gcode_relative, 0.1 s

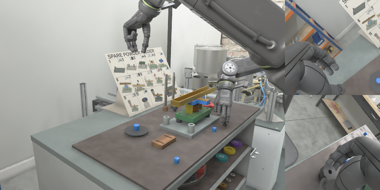R 365 -175 34, -2 6 -100, -36 93 6, 21, tips 13 23 104, 20 56 105, 5 56 105, -8 34 54, -18 33 49. L 534 138 320, 0 0 -100, -100 0 0, 25, tips 13 -21 105, 20 -58 105, 5 -58 105, -8 -34 56, -18 -33 50. Base. Camera 29 688 397, 64 -71 -29, -75 -67 0

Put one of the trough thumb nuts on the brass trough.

T1 G91 G1 X0.0 Y0.0 Z0.0 A0.0 B0.0 C0.0 S4.2
T1 M100 (thumb) 0.8 2.7 -1.9
T1 M100 (index) -0.7 -1.0 -0.8
T1 M100 (middle) -0.9 -1.2 -0.9
T1 M100 (little) 0.3 -0.2 -1.0
T2 G91 G1 X0.0 Y0.0 Z0.0 A0.0 B0.0 C0.0 S25.1
